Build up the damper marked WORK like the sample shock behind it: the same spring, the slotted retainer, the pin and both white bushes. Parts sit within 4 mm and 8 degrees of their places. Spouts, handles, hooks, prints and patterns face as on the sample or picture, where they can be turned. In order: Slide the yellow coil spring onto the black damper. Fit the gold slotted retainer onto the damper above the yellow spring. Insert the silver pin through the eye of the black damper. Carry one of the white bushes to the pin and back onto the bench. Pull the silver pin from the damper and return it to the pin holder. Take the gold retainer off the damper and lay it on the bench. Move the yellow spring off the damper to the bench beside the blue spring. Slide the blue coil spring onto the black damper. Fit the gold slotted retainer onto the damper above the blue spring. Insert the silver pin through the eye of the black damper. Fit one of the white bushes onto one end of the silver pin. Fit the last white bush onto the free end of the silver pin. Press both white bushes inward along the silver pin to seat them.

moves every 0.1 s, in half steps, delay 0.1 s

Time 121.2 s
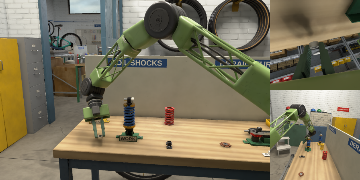C512 R463599462521577440598486516020e527480451

R502472513518530487500
R502474515518530487500
R501474517518532487500
R504472516518532487500
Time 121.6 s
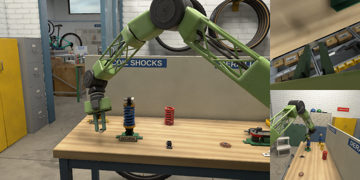C512 R464593465516583447596475490020e532473449

R504474516518530488500
R505474518518530487500
R505476518518530487500
R505474518518530487500
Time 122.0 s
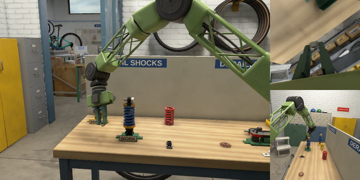C512 R465587469513588455588469464020e536466446

R507472519518530487500
R507476519518530487500
R508474517518530487500
R509474519518530487500
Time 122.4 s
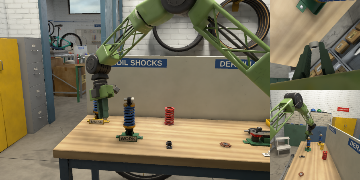C512 R466581473513593465574467441020e540461444

R511476520518530487500
R512476518518530487500
R512474518518530487500
R513476518518530487500
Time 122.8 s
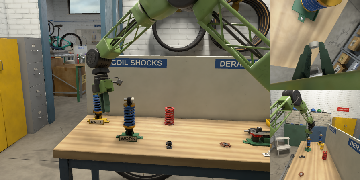C512 R469576477515595474555470422020e543457441

R515476519518530487500
R516476517518530487500
R518476518518530487500
R520476516518530487500
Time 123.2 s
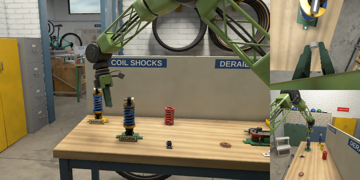C512 R472571481520597483532478408020e545453439

R523478515518530487500
R525480513519530485500
R526484512516530486500
R529486508516528488500
